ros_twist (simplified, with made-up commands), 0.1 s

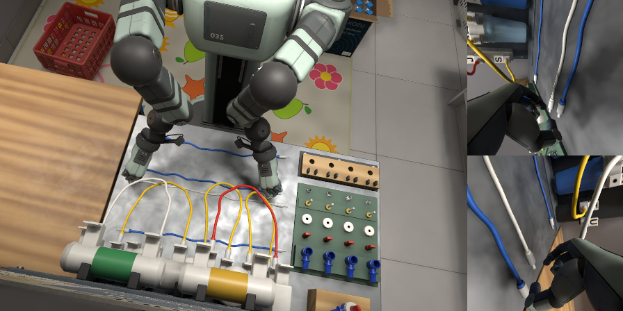R 454 -216 27, 5 -47 -88, 100 -1 6, 22, tips 13 12 91, 14 56 92, 5 37 62, -8 34 55. L 419 202 33, 0 58 -82, -100 -3 -3, 11, tips 14 -23 90, 14 -56 92, 5 -36 62, -8 -34 56. Base. Camera 752 38 956, -41 3 -91, -16 98 10

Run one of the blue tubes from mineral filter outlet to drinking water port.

right_twist: {linear: {x: -0.055, y: -0.025, z: -0.012}, angular: {x: -0.24, y: 0.08, z: -0.05}}
right_gripper: {position: 0.013}
right_thumb: {thumb_x: 0.003, thumb_y: 0.032, thumb_z: -0.003}
right_index: {index_x: 0.000, index_y: 0.000, index_z: 0.000}
right_middle: {middle_x: 0.000, middle_y: 0.000, middle_z: 0.000}
right_ring: {ring_x: 0.000, ring_y: 0.000, ring_z: 0.000}
left_twist: {linear: {x: 0.011, y: -0.006, z: -0.019}, angular: {x: -0.01, y: 0.05, z: -0.05}}
left_gripper: {position: 0.011}
left_thumb: {thumb_x: 0.000, thumb_y: 0.000, thumb_z: 0.000}
left_index: {index_x: 0.000, index_y: 0.000, index_z: 0.000}
left_middle: {middle_x: 0.000, middle_y: 0.000, middle_z: 0.000}
left_ring: {ring_x: 0.000, ring_y: 0.000, ring_z: 0.000}
cmd_vel: {linear: {x: 0.000, y: 0.000}, angular: {z: 0.00}}
